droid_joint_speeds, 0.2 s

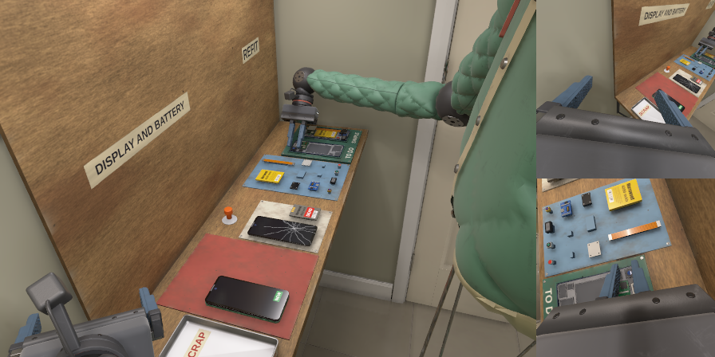R joints 10 42 6 69 77 -101 72, 638 -653 28, -3 64 -77, 100 5 0, 21. L joints -17 9 13 140 56 -68 136, 535 234 282, 71 -59 -38, -67 -73 -13, 110. Torso joints 931. Base. Camera 192 428 665, 38 -75 -55, -91 -42 -6

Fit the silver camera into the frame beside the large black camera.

[-0.28, -0.05, 0.26, 0.33, 0.05, 0.16, 0.44, 0.81, 0.00, 0.00, 0.00, 0.00, 0.00, 0.00, 0.00, 0.00, 0.000, 0.000, 0.000, 0.00]
